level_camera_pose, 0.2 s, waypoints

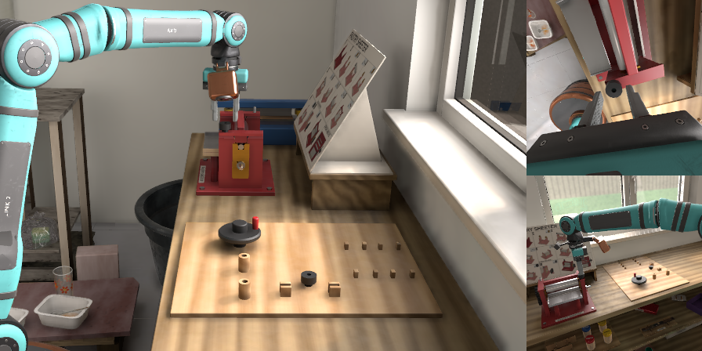R -87 469 1681, 0 100 0, 100 0 -4, 41. Base. Camera 1459, 1 35 94, 100 -2 0
R478617670500600500600500496041 B500500500

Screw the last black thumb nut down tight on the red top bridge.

R481614664500600500600500508048
